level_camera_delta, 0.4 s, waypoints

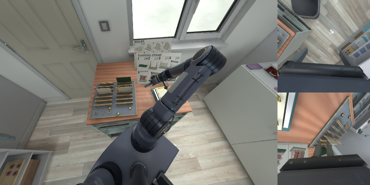R 67 630 495, -74 67 -2, -45 -52 -73, 16. L -608 455 18, 0 100 0, -69 0 -72, 110. Base. Head -46 56. Camera 756, 0 83 56, 100 0 0

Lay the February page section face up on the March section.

R374477500527462481500 L500500500500500500500 B500500500 E500500
